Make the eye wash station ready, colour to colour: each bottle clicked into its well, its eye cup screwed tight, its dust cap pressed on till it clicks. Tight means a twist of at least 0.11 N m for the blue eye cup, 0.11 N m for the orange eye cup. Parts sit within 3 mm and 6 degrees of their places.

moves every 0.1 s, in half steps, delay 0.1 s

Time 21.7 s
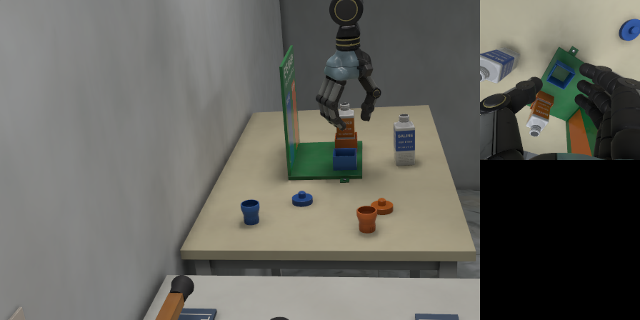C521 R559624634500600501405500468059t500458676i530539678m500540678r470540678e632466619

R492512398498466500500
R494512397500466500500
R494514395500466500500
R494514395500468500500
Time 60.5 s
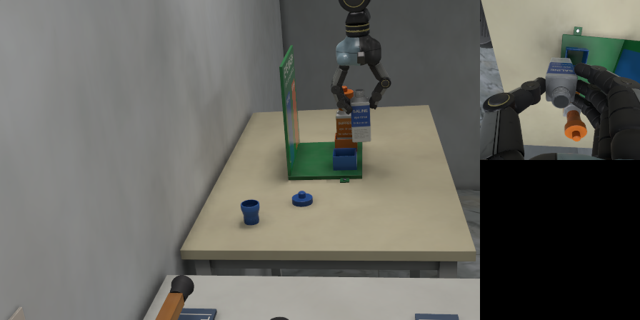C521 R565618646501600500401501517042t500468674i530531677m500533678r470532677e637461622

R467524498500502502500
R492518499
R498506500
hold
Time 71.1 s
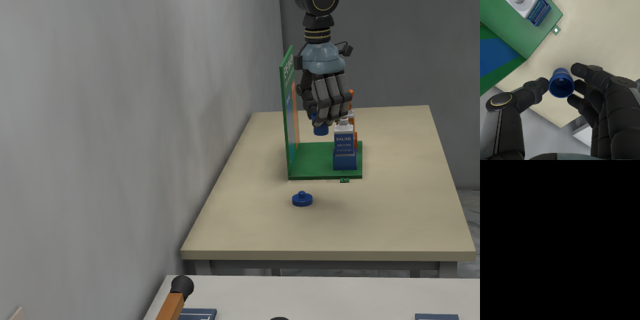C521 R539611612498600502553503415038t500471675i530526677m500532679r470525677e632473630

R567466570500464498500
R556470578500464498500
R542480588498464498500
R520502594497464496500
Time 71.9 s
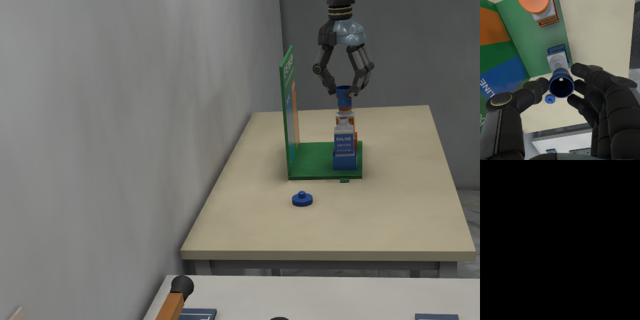C521 R556607645500600499588500453038t500471675i530525677m500532679r470525677e653475654

hold
hold
hold
R498508500
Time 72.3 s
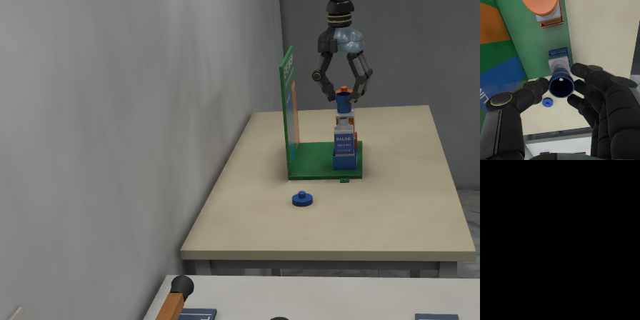C521 R556611645500600500590500457038t500471675i530525677m500532679r470525677e652478655

R496518501
R496520501
R498518502
R500514502
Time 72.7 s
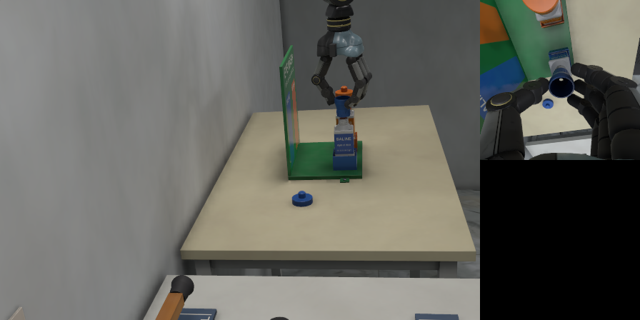C521 R555614646500600500590500457038t500471675i530525677m500532679r470525677e651479656

R502514500
R500514500
R500512500500504500500
R500508500500526500500
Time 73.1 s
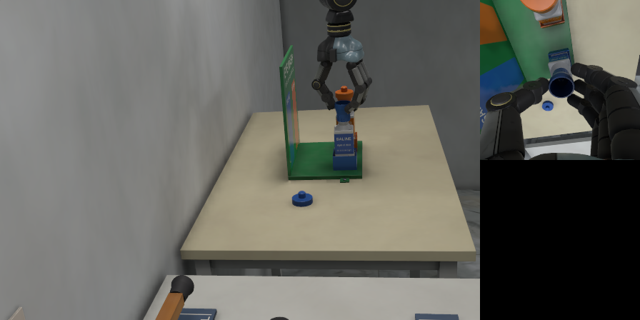C521 R555617646500600500590500457038t500471675i530525677m500532679r470525677e650481656

R502504500500552500500
R502504500500574500500
R504504501500588500500
R504504501500594500500
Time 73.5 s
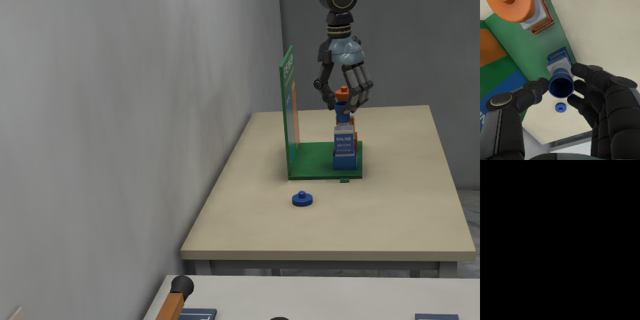C521 R555618646500600500570500429038t500471675i530525677m500532678r470525677e648478652

R504504499500596500500
R504504499500596500500e482482467
R504504499500598498500
R504504499500600498500
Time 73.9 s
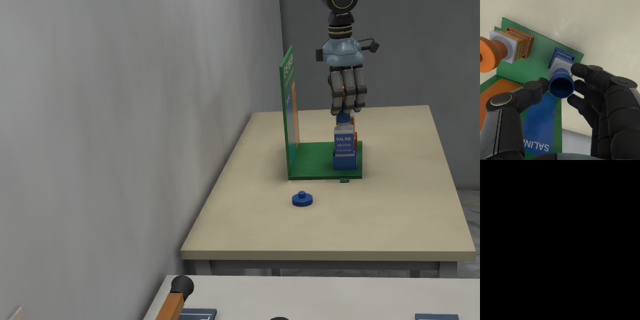C521 R556618646499600500508500400038t500471675i530525677m500532678r470525677e644473644

R502504498500600500500
R504504497500598500500
R504504497500598500500
R502504498500600500500
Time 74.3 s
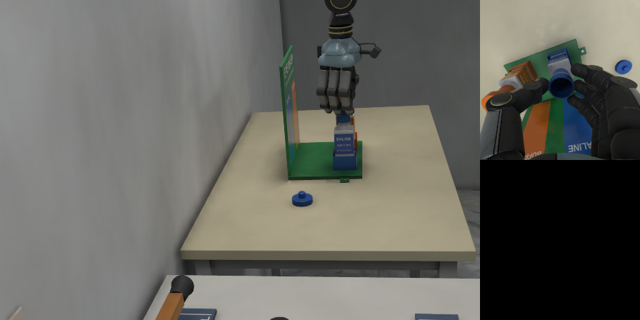C521 R556618646500600500439500421038t500471675i530525677m500532678r470525677e640469636

R501504496500602500500
R501504496500602500500
R501504496500602500500
R501504496498604498500
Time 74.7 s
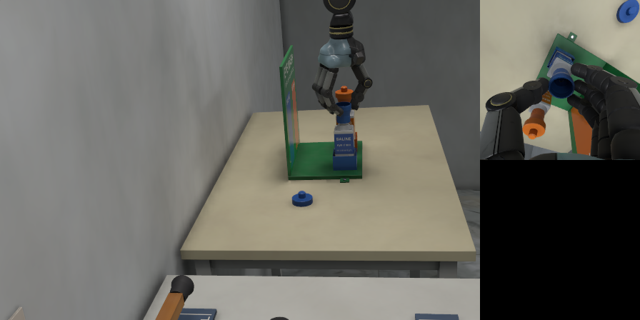C521 R556618646500600500401500484038t500471675i530525677m500532678r470525677e635466625

R499504496498604500500
R499504496500604500500t500506499m500488497
R499504496500604498500
R497504496500604498500
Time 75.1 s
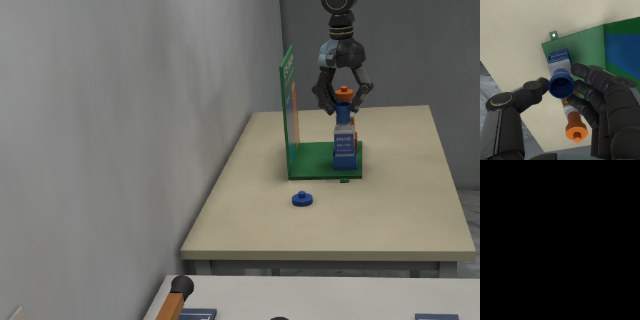C521 R556618645499600500418500558038t500471675i530525677m500532678r470525677e631465615

R498504498500604500500
R498504498500604500500
R498504498500604500500
R498504500500604498500
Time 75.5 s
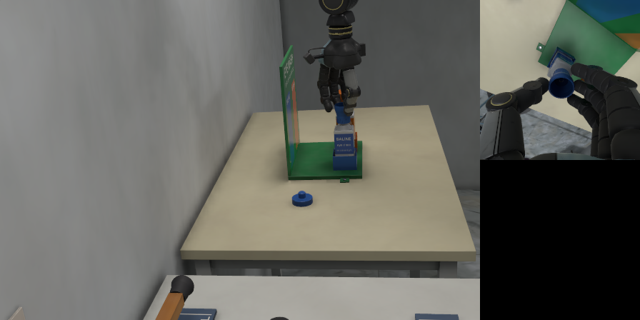C521 R556618645500600500482500598038t500471675i530525677m500532678r470525677e626465605

R498504500500604498500
R498504500502604500500
R498504500502602500500
R498504500500602500500
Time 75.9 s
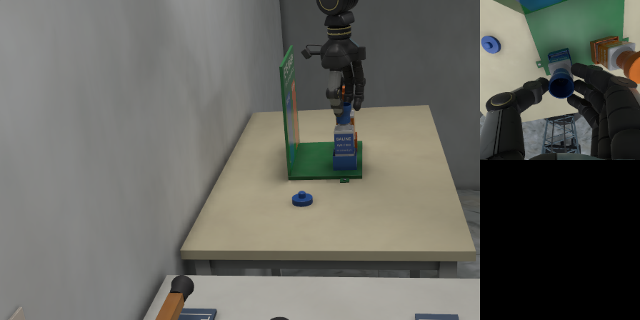C521 R555618645500600500556500583038t500470675i530525677m500532678r470525677e621468595

R498504502500600500500
R500504502500600500500
R500504502500600500500
R500504502500598498500
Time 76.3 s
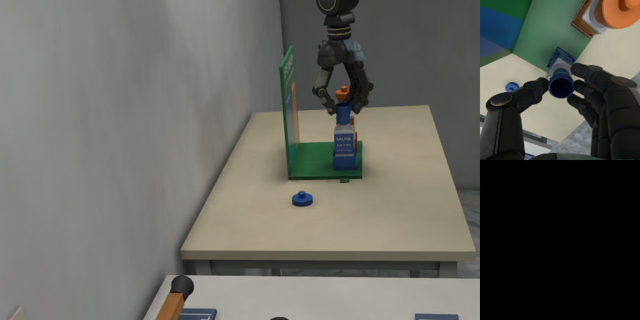C521 R555618645500600500597500523038t500470675i530525677m500532678r470525677e617471585

R500504502500596498500
R500504502500588500500t500504499m500493499
R502504502500578500500t500501500m500499500
R502504502500558498500t500499500i500501500m500501500r500501500
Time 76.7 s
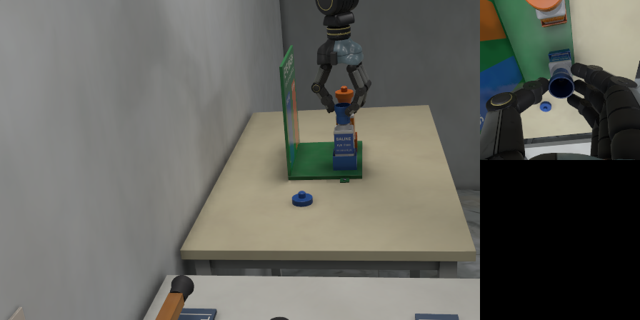C521 R555618646500600500589500454038t500470675i530525677m500532678r470525677e613476577

R502504502500528498500t500499500
R502504500500508500500t500499500i500502500m500501500r500502500
Rt500498500i500502500r500502500
Rt500495500i500505500m500504500r500505500
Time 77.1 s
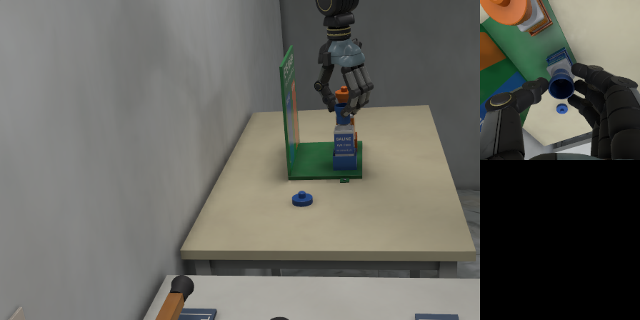C521 R555619646500600500574500433042t500469675i530526677m500534678r470526677e612478574

R500500500t500490500i500510501m500507500r500510501
Rt500490500i500510501m500507500r500511501
Rt500494500i500508501m500504500
Rm500501500
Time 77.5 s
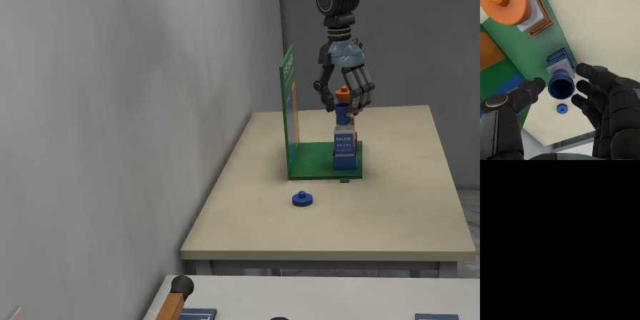C521 R555619646500600500574500433055t500461675i530535677m500540678r470535677e612478574

R500500500500482500500m500499500
R500500500500456500500
R498500498500432500500i500501500
R498498498500416500500
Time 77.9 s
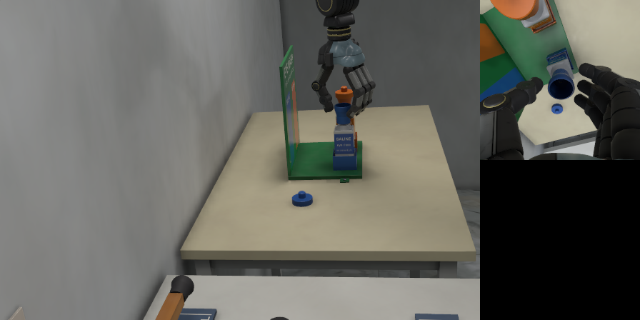C521 R555619646500600500583500445058t500459675i530539678m500540678r470539678e612477576

R498498498500408500500
R500498498500404502500
R500498498500402502500
R502498498500402500500
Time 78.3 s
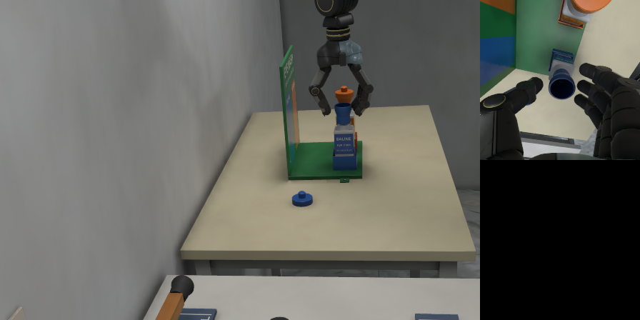C521 R555619646500600500600500509058t500459675i530539678m500540678r470539678e616473583

R501500496500402500500
R502498498498400500500
R502498498498400500500
R502498500500398500500
